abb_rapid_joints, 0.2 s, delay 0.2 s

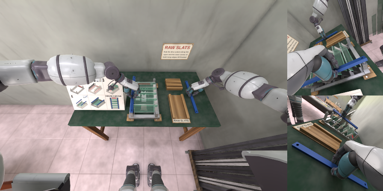R joints 65 58 -78 68 124 -66 -98, 633 -436 22, 0 6 -100, 2 100 6, 16, tips 20 38 153, 33 74 154, 8 74 154. L joints 91 50 -106 113 90 -42 -23, 532 88 141, -3 8 -100, -13 99 8, 7, tips 19 -47 151, 33 -71 154, 9 -78 155. Torso joints 558. Base. Head 0 54. Camera 113 1 729, 58 0 -81, 0 -100 0
T_ROB_R: MoveAbsJ [64.7,58.1,-78.3,67.8,124.1,-65.7,-97.9], vmax, fine, tool0;
T_ROB_R: g_MoveTo 16.0;
T_ROB_R: Set_thumb [20.1,37.6,153.2];
T_ROB_R: Set_index [33.2,74.0,154.2];
T_ROB_R: Set_middle [8.5,74.0,154.2];
T_ROB_L: MoveAbsJ [91.3,49.8,-105.8,113.1,89.9,-42.0,-23.5], vmax, fine, tool0;
T_ROB_L: g_MoveTo 6.9;
T_ROB_L: Set_thumb [18.9,-47.4,151.0];
T_ROB_L: Set_index [33.5,-71.2,154.4];
T_ROB_L: Set_middle [8.7,-78.4,155.1];
Set_torso [558.4];
Set_base [0.0,0.0,0.0];
Set_head [0.1,54.5];

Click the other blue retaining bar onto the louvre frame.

T_ROB_R: MoveAbsJ [64.4,57.8,-78.3,67.2,124.3,-65.7,-98.4], vmax, fine, tool0;
T_ROB_R: g_MoveTo 1.2;
T_ROB_R: Set_thumb [21.4,58.5,147.1];
T_ROB_R: Set_index [31.8,65.1,151.2];
T_ROB_R: Set_middle [7.8,63.1,149.3];
T_ROB_L: MoveAbsJ [91.8,49.3,-106.5,114.0,85.6,-42.1,-19.6], vmax, fine, tool0;
T_ROB_L: g_MoveTo 0.0;
T_ROB_L: Set_thumb [23.9,-69.0,142.2];
T_ROB_L: Set_index [31.2,-56.7,148.7];
T_ROB_L: Set_middle [7.7,-62.3,147.0];
Set_base [0.1,-0.1,0.0];
